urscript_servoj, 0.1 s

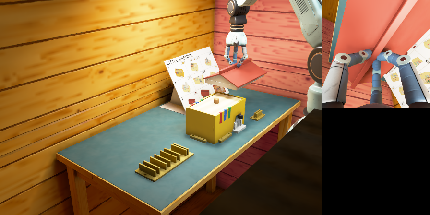R joints 46 30 94 4 53 -29, 370 -380 246, 0 -1 -100, 95 -32 0, 7, tips 0 -18 146, 7 5 143, -7 5 143. Torso joints 314. Base. Camera 71 1117 663, 38 -84 -39, -92 -40 -3
servoj([0.7961, 0.5182, 1.6394, 0.0669, 0.9190, -0.5104])
rq_move(242)
set_thumb([0.000, -0.018, 0.146])
set_index([0.007, 0.005, 0.143])
set_middle([-0.007, 0.005, 0.143])
set_torso([0.314])
set_base([0.000, 0.000, 0.0000])

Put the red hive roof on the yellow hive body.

servoj([0.7107, 0.4503, 1.7458, 0.0670, 0.8809, -0.4272])
rq_move(255)
set_thumb([0.000, 0.006, 0.131])
set_index([0.004, -0.011, 0.136])
set_middle([-0.004, -0.011, 0.136])
